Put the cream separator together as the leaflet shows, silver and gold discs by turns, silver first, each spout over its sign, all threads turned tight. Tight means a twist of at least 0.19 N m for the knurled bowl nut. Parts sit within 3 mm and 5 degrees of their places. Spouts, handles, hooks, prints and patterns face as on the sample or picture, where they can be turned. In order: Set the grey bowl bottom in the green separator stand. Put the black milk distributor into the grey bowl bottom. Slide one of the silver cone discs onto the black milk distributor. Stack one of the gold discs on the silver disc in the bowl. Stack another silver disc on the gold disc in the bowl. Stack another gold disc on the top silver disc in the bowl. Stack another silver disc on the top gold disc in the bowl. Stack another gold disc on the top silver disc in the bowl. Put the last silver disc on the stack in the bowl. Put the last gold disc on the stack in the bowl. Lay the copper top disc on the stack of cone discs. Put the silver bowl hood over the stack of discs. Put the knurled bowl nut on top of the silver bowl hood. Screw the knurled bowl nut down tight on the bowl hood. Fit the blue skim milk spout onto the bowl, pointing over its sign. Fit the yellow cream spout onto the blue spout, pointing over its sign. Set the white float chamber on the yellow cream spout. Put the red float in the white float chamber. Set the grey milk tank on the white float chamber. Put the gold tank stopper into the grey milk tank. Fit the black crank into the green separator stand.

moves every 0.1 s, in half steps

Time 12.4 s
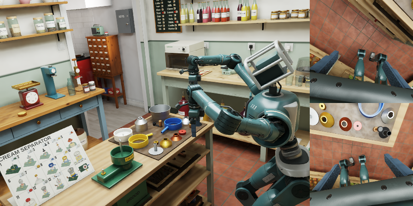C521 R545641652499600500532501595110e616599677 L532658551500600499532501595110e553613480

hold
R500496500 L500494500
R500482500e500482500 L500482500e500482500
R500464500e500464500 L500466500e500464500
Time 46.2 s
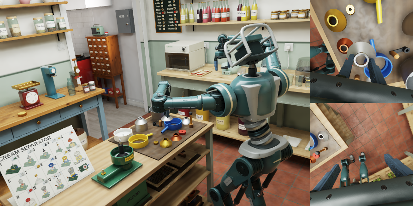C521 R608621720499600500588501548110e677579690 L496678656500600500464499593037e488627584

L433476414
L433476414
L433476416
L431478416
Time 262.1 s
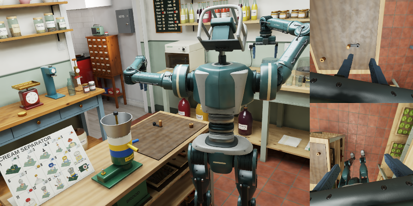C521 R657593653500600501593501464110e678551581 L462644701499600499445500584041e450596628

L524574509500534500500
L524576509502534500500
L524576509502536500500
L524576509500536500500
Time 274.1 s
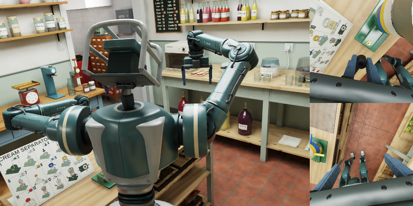C521 R535593548500600501598501481110e568551481 L394659548500600499595500468024e339596498

L500600502e509508519
L502600502e511512523
L502598500e513516525
L500590500
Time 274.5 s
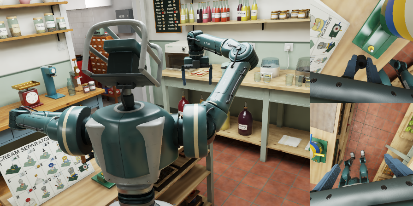C521 R535593548500600501598501480110e568551481 L395681548500600499595500468024e342599503

L500580500
L500558500
L500536500
L500516500
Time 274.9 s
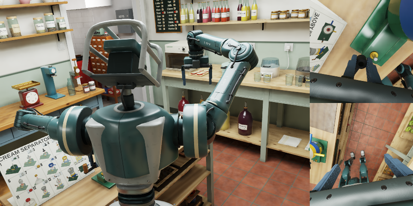C521 R535593548500600501598501481110e568551481 L394695548500600499595500468024e345602507

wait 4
L500498500
hold
hold
L510498497500502500500
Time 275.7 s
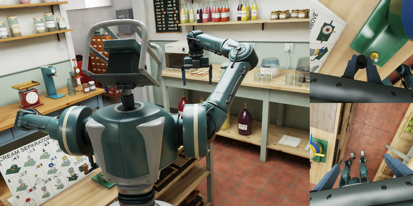C521 R535593548500600501598501481110e568551481 L395695548500600499595500468024e345602507

L523498491502504500500
L535498488502506502500
L541498488500506502500
L535500492500506502500
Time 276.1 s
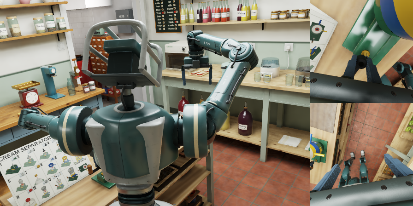C521 R535593548500600501598501480110e568551481 L402695546499600500593501464024e347603511

L524502493
L512508495500502500500
L502516498
L498520500
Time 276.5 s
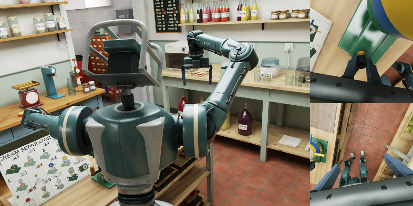C521 R535593548500600501598501481110e568551481 L404697545498600500593501463024e349604513

L500518500e509500511
L500518498
L500520498
L500522498
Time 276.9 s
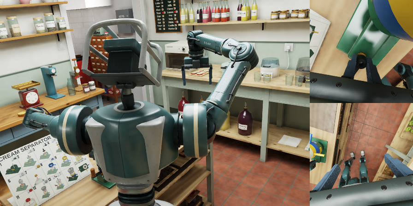C521 R535593548500600501598501481110e568551481 L404700545498600500593502463024e350604514

L500522498
L500522498
L500520498
hold
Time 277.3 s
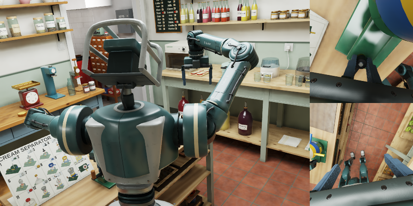C521 R535593548500600501598501481110e568551481 L404703545498600500593502463024e351605515

hold
hold
L500500502
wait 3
L500500500
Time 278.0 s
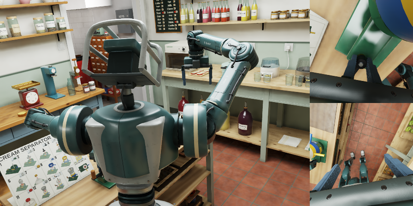C521 R535593548500600501598501480110e568551481 L404703545498600500593501463024e351605515

hold
hold
hold
L500500500500500500518
hold
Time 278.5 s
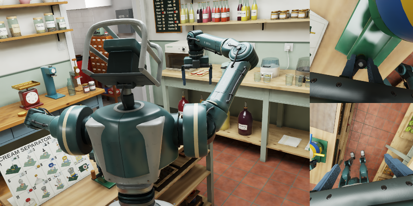C521 R535593548500600501598501481110e568551481 L404703545498600500593501463029e351605515

hold
hold
L500498500
L498490498
